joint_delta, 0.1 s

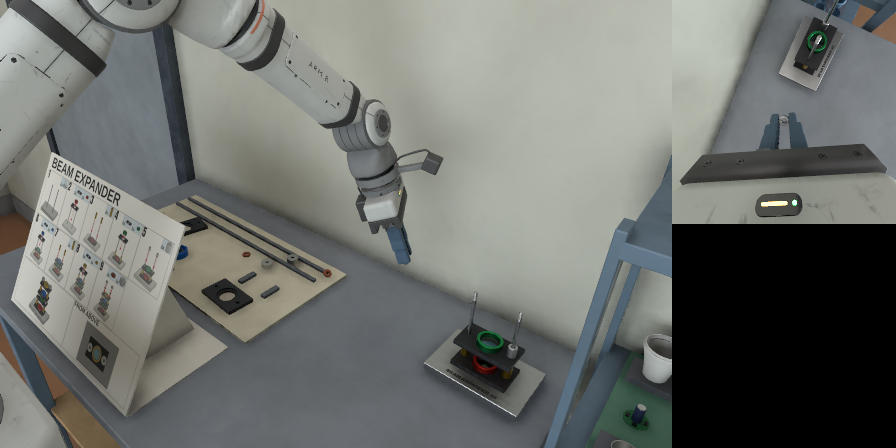R joints 11 43 88 -25 39 67, 689 -185 169, 16 -30 -94, -87 -49 1, 13. Torso joints 558. Base. Camera 93 -557 629, 65 57 -51, 66 -75 0

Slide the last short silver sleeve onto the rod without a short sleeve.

R546514455510524485487 B500500500
